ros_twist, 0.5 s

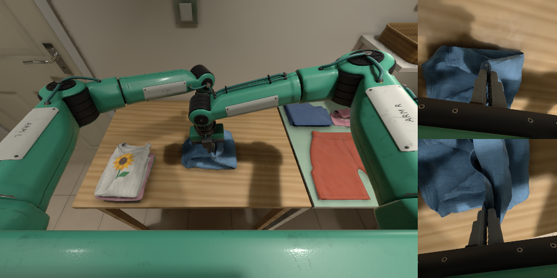R 488 -9 118, 1 -14 -99, 0 -99 14, 4. L 637 -6 117, -1 -14 -99, 0 -99 14, 4. Base. Head 0 53. Camera 131 0 659, 60 0 -80, 0 -100 0

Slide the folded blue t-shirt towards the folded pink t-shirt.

right_twist: {linear: {x: -0.002, y: 0.094, z: -0.076}, angular: {x: -0.25, y: 0.00, z: 0.00}}
right_gripper: {position: 0.005}
left_twist: {linear: {x: -0.003, y: 0.092, z: -0.074}, angular: {x: -0.23, y: 0.00, z: 0.00}}
left_gripper: {position: 0.003}
cmd_vel: {linear: {x: 0.000, y: 0.000}, angular: {z: 0.000}}
head: {pan: 0.00, tilt: 0.00}
